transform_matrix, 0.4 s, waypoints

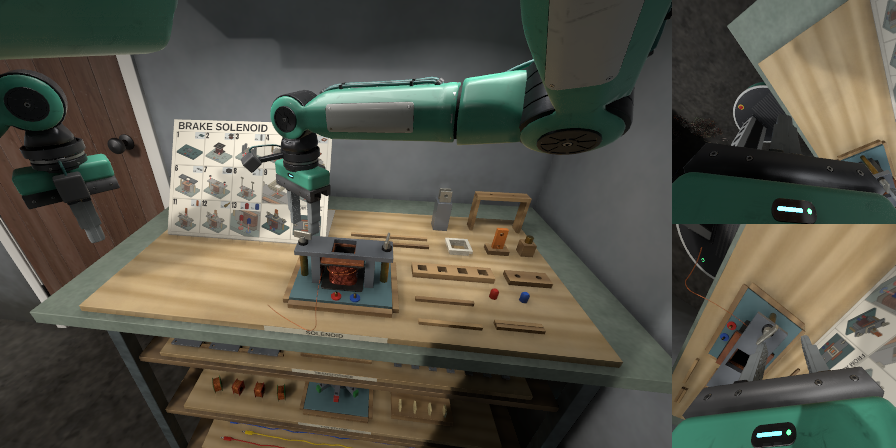R 469 -146 140, 1 0 -100, 77 64 1, 50. L 378 194 177, 1 -1 -100, 64 -77 1, 0. Base. Camera -66 -195 448, 86 -2 -50, -3 -100 0
right matrix: -0.640 0.768 0.006 0.469 0.768 0.640 0.003 -0.146 -0.002 0.006 -1.000 0.140; gripper: 0.050
left matrix: 0.772 0.636 0.006 0.378 0.636 -0.772 -0.006 0.194 0.001 0.008 -1.000 0.177; gripper: 0.000
base: 0.000 0.000 0.000

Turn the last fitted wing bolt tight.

right matrix: -0.770 0.638 0.003 0.439 0.638 0.770 0.005 -0.124 0.001 0.006 -1.000 0.140
left matrix: 0.772 0.636 0.007 0.377 0.636 -0.772 -0.004 0.194 0.003 0.008 -1.000 0.177
base: 0.000 0.000 -0.001
